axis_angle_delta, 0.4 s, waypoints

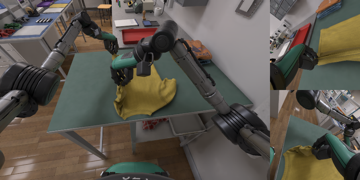R 405 46 1013, 3 7 -100, 34 94 7, 0, tips 17 44 122, 21 59 125, 4 56 125, -12 52 122, -28 54 110. L 703 130 956, 3 -4 -100, -64 77 -5, 0, tips 17 -45 121, 21 -59 125, 4 -57 124, -12 -54 122, -27 -56 110. Base. Head 0 45. Camera 124 0 1315, 63 0 -77, 0 -100 0

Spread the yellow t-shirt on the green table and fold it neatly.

right position: -1.1 3.6 1.3; rotation: -0.16 0.16 0.97 3.3; thumb: 0.1 1.4 -0.6; index: 0.0 -1.3 -0.5; middle: 0.0 -0.4 -0.2; ring: 0.0 0.0 0.0; little: 0.1 0.0 0.0
left position: -0.3 1.4 0.7; rotation: 0.65 0.21 0.73 0.2; thumb: 0.0 -1.2 -0.5; index: -0.1 1.2 -0.4; middle: 0.0 0.3 -0.1; ring: 0.0 0.0 0.0; little: 0.0 0.0 0.0
base: 0.0 0.0 0.0
